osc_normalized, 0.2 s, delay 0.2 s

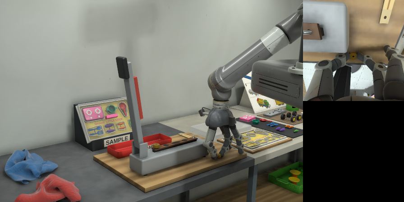R 485 78 41, 0 0 -100, 35 -94 0, 18, tips 0 -23 175, 30 95 176, 0 19 178, -30 95 176. Camera -691 689 543, 93 -27 -23, -28 -96 1

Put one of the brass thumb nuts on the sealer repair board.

[0.000, 0.000, 0.000, 0.000, 0.000, 0.000, 0.75, 0.000, -0.032, 0.006, 0.000, 0.000, 0.000, 0.000, 0.044, 0.013, 0.000, 0.000, 0.000]
